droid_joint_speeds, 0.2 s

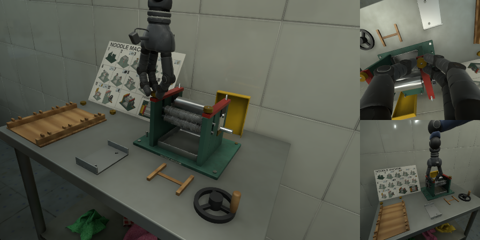R joints 84 59 -103 106 -74 -8 94, 676 -413 998, -1 0 -100, 74 67 0, 13, tips 0 -18 177, 15 17 178, -15 17 178. Torso joints 922. Camera 60 -482 1193, 91 -1 -42, 3 -100 8

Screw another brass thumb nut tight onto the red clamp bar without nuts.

[-0.07, -0.01, 0.10, 0.00, -0.08, -0.05, 1.84, 1.00, 0.000, 0.000, 0.000, 0.000, 0.000, 0.000, 0.000, 0.000, 0.000, -0.002]
